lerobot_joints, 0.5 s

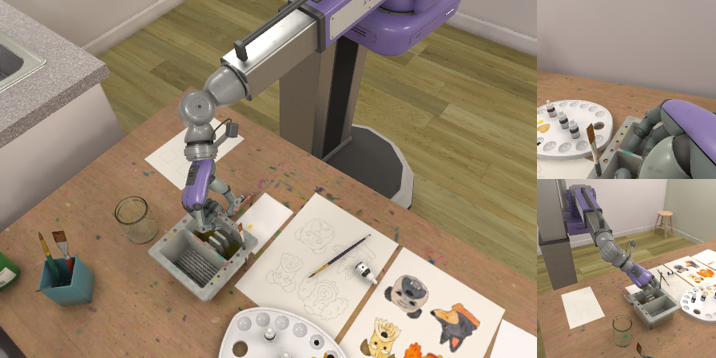R joints 92 82 177 51 -57 -20, 190 -731 136, 63 13 -77, 22 -98 1, 7, tips 17 29 104, 18 66 105, 6 36 87, -9 32 78, -18 32 70. Torso joints 654. Camera 537 -928 828, -43 39 -81, 69 72 -3
{"j1.pos": 91.8, "j2.pos": 81.8, "j3.pos": 177.2, "j4.pos": 50.5, "j5.pos": -57.1, "j6.pos": -20.3, "grip.pos": 8, "thumb_x.pos": 17.4, "thumb_y.pos": 28.8, "thumb_z.pos": 104.0, "index_x.pos": 18.2, "index_y.pos": 66.2, "index_z.pos": 104.9, "middle_x.pos": 6.0, "middle_y.pos": 36.3, "middle_z.pos": 86.7, "ring_x.pos": -8.8, "ring_y.pos": 31.8, "ring_z.pos": 78.4, "little_x.pos": -18.2, "little_y.pos": 32.4, "little_z.pos": 70.5, "t1.pos": 653.7}

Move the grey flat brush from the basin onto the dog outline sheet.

{"j1.pos": 91.1, "j2.pos": 81.3, "j3.pos": 177.9, "j4.pos": 51.1, "j5.pos": -55.3, "j6.pos": -17.1, "grip.pos": 8, "thumb_x.pos": 17.4, "thumb_y.pos": 28.8, "thumb_z.pos": 104.0, "index_x.pos": 18.1, "index_y.pos": 66.3, "index_z.pos": 105.0, "middle_x.pos": 6.5, "middle_y.pos": 36.7, "middle_z.pos": 86.8, "ring_x.pos": -8.9, "ring_y.pos": 31.6, "ring_z.pos": 77.6, "little_x.pos": -18.2, "little_y.pos": 32.4, "little_z.pos": 71.0, "t1.pos": 653.7}
